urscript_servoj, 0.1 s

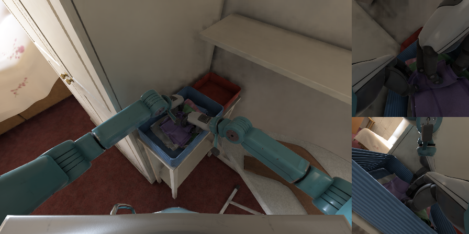R joints 24 31 -48 99 44 -31 -10, 460 -53 882, 24 29 -93, 60 71 37, 16, tips 16 32 124, 21 63 125, 4 63 125. L joints 41 10 -55 79 21 -54 25, 533 -8 883, 7 -7 -99, -87 49 -10, 24, tips 15 -27 124, 21 -66 126, 4 -66 125. Torso joints 396. Base. Head 0 54. Camera 113 0 1443, 58 0 -81, 0 -100 0
servoj([0.4152, 0.5385, -0.8335, 1.7205, 0.7656, -0.5466, -0.1741]) # right
rq_move(213) # right
set_thumb([0.016, 0.032, 0.124]) # right
set_index([0.021, 0.063, 0.125]) # right
set_middle([0.004, 0.063, 0.125]) # right
servoj([0.7214, 0.1789, -0.9586, 1.3732, 0.3586, -0.9422, 0.4303]) # left
rq_move(192) # left
set_thumb([0.015, -0.027, 0.124]) # left
set_index([0.021, -0.066, 0.126]) # left
set_middle([0.004, -0.066, 0.125]) # left
set_torso([0.396])
set_base([0.000, 0.000, 0.0000])
set_head([-0.0013, 0.9503])

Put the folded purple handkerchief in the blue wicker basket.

servoj([0.4147, 0.5386, -0.8334, 1.7205, 0.7661, -0.5450, -0.1747]) # right
rq_move(251) # right
set_thumb([0.016, 0.043, 0.121]) # right
set_index([0.021, 0.057, 0.123]) # right
set_middle([0.004, 0.060, 0.124]) # right
servoj([0.7198, 0.1779, -0.9590, 1.3756, 0.3560, -0.9439, 0.4322]) # left
rq_move(193) # left
set_index([0.021, -0.066, 0.125]) # left
set_middle([0.004, -0.067, 0.125]) # left
set_base([0.000, 0.000, -0.0001])
